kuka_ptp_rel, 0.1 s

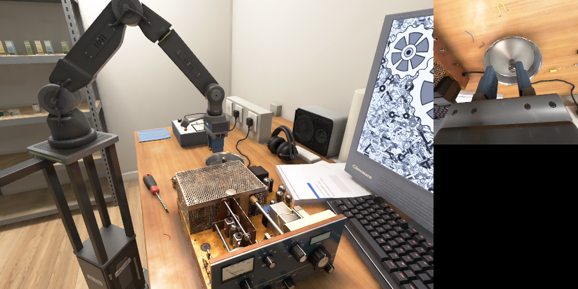R joints -36 40 100 0 39 -9, 396 227 115, 0 0 -100, -70 71 0, 34. Camera 687 -402 435, -38 83 -41, 91 41 -1

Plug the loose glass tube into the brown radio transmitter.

PTP_REL {A1 1.33, A2 -2.40, A3 4.75, A4 0.01, A5 -2.35, A6 -1.34}
